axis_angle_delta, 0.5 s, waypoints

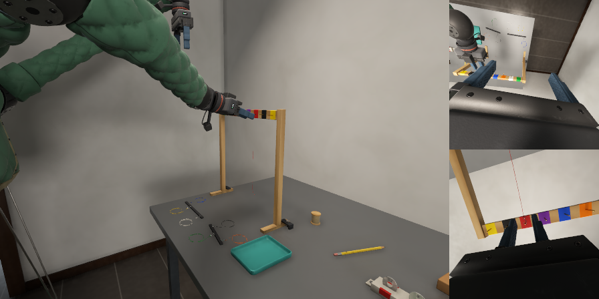R 933 -247 396, 93 8 -35, -9 100 0, 31. L 767 -31 650, 0 0 -100, 0 100 0, 110. Camera 490 -966 451, 43 88 -21, 90 -44 -1

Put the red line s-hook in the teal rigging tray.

right position: 1.8 0.1 0.1; rotation: -0.72 -0.68 -0.13 0.5; gripper: 2.5
left position: -0.2 -0.1 0.1; rotation: -0.63 -0.76 0.16 0.1
